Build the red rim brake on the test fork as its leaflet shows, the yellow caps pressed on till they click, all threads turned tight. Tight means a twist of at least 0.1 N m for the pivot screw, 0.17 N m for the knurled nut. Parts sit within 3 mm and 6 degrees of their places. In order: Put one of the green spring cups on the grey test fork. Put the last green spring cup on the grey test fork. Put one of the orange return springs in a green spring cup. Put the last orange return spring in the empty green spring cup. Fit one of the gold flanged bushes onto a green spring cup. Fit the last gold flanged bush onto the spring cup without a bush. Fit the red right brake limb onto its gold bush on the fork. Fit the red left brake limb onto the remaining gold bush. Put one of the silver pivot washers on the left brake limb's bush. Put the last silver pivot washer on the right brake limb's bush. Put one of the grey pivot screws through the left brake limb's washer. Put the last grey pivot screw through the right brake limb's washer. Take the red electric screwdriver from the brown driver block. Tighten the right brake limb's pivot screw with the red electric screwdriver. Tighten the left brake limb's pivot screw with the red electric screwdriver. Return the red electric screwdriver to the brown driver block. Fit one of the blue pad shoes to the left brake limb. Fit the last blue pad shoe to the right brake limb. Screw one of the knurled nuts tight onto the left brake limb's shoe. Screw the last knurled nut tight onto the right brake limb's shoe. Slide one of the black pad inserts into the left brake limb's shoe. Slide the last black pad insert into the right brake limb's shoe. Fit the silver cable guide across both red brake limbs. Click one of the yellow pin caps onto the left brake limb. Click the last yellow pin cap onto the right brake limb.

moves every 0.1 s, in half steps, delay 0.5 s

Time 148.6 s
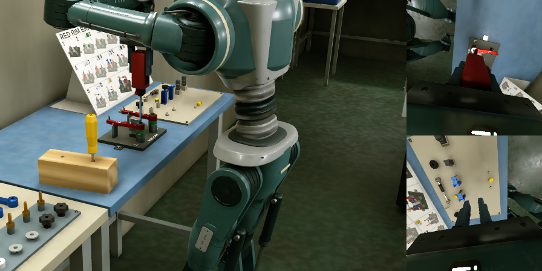C523 R490647758500600500593500463020e563576767 L463625668499600499408500538042e423568605

L500494500
L497474499
L494460492
L489448483
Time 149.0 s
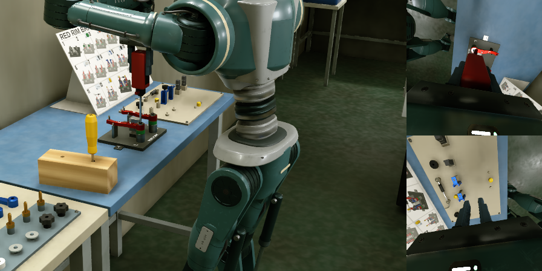C523 R490647758500600500593500463020e563576767 L463625668499600499407500537042e423568605

L480444467499502503500
L470450454
L458492442498498501500
L446502429500496500500
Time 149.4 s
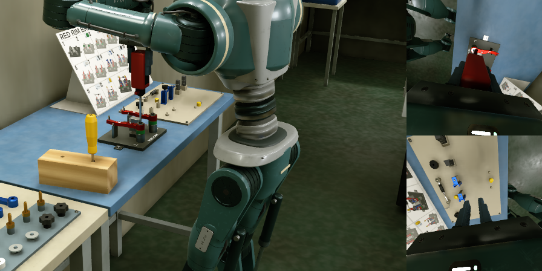C523 R490648758500600500593500463020e563576767 L462625668501600500407501538042e423568603

L442500418500494500500
L442498414500494500500e517510386
L442498414500494500500e527510393
L440498415500494500500e534516395
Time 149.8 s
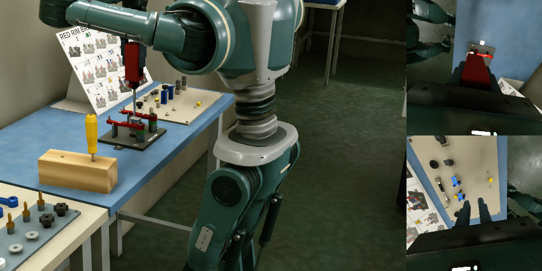C523 R490647758500600500593500463020e563576767 L458618660499600499408500538042e423565596

L439500413500494500500e541516402
L440500415498494501500
L441498416498494501500
L441498416498494501500
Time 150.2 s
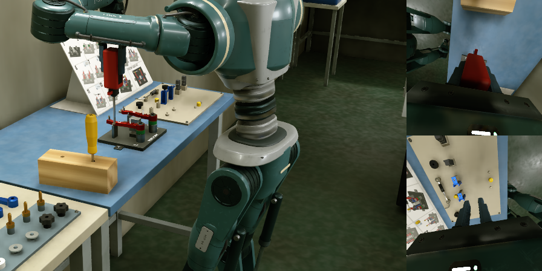C523 R490647758500600500593500463020e563576767 L443618641500600500406500534042e426569567

L446498423500494500500
L454498433500496500500
L466504449500496500500
L474510465
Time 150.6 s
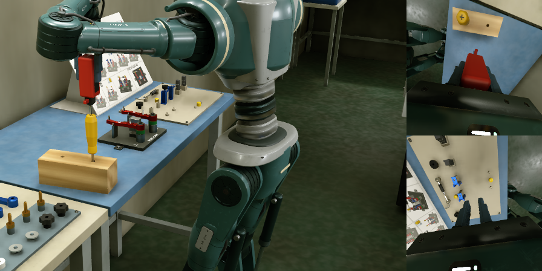C523 R490647758500600500593500463020e563576767 L431618624500600500405500530042e432572552

L486516482
L495518493
L499514498
L500506500
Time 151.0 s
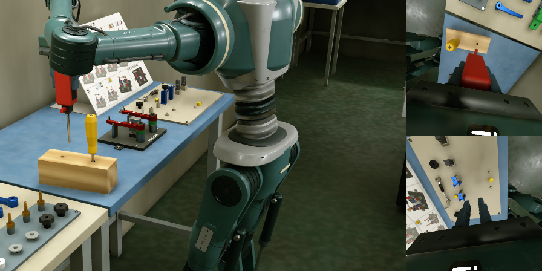C523 R490647758500600500593500463020e563576767 L419619608500600500404500526042e443576537

hold
hold
hold
hold
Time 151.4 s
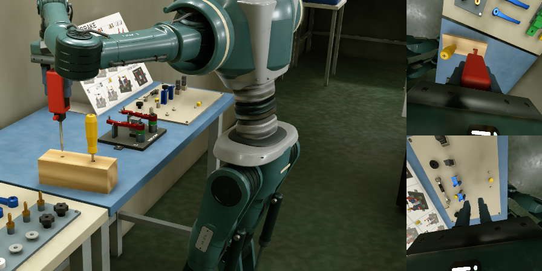C523 R490647758500600500593500463020e563576767 L417622605500600500403500526042e445577536

hold
L500500500
L502506499
L502510499
L502510499
L500508500
L500508500
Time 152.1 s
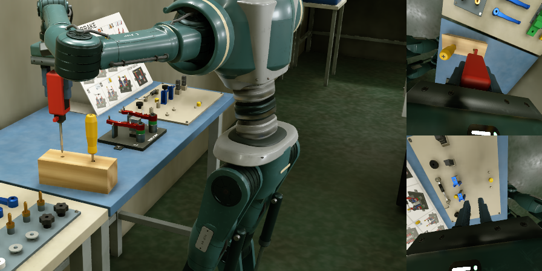C523 R490647758500600500593500463020e563576767 L417623605500600500403500526042e445577535

L500508500
L500508500
L500506500
hold
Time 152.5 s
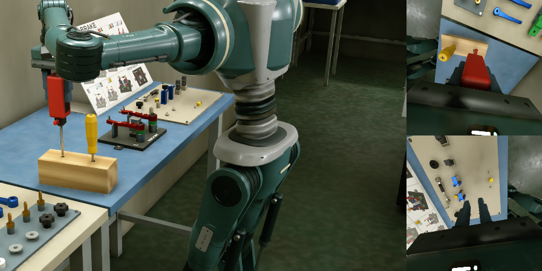C523 R490647758500600500593500463020e563576767 L418625605500600500403500526042e445577535

hold
hold
L500512500
L500526500
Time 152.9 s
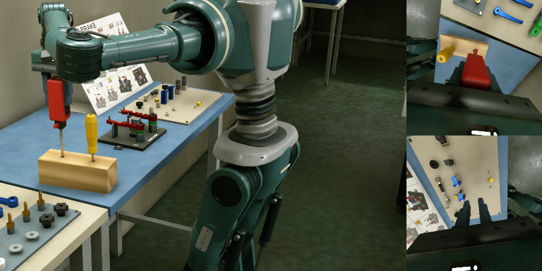C523 R490647758500600500593500463020e563576767 L418627605500600500403500526042e445578535

L502534499
L502532499
L500532500
L500532500
L500528500
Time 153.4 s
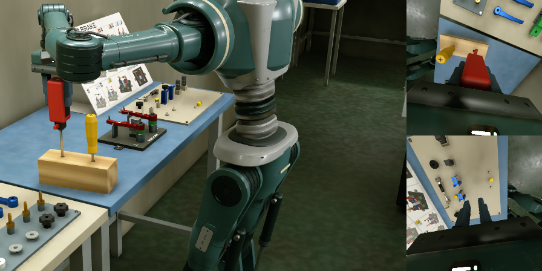C523 R490647758500600500593500463020e563576767 L418629605500600500403500526042e445578535

L502522499
L502512499
L500502500498500501500
L500498500
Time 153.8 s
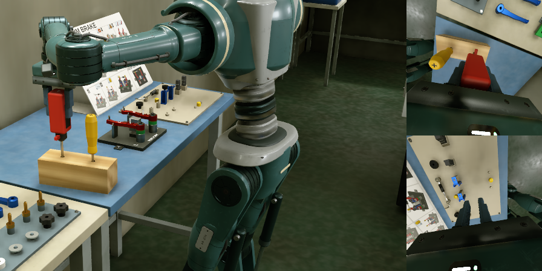C523 R490647758500600500593500463020e563576767 L418637605500600500403500526042e445580535

hold
L499500498500500500514
hold
hold
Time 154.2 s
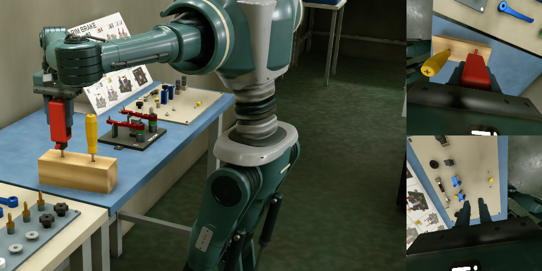C523 R490647758500600500593500463020e563576767 L418642605500600500403500526042e445580535

hold
R500500500500504500512 L501496502
R497502499500520500500 L501480502
R493502499500542500500 L500456500
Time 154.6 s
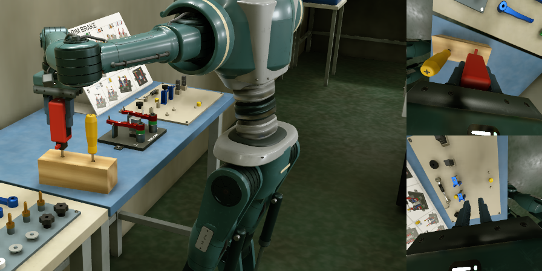C523 R490647758500600500593500463020e563576767 L418642605500600500403500526047e445580535

R488504498500564500500 L500430500
R487506499500582500500 L500414500e501480502
R484506498500592500500 L500412500
R484506498501596502500 L502420499
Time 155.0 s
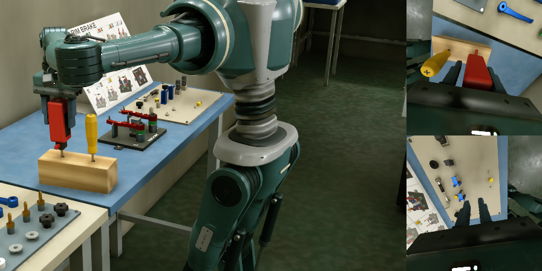C523 R490647758500600500592500461025e562576767 L418641605500600500403500526056e445580535

R484506498501598502500 L508436499500502500500
R484506498500598500500e482496499 L517452499500504500500
R484506498500598500500e480494500 L532470498500508500500e506496498
R484506498500598500500e482500499 L542486497499512498500e511492491
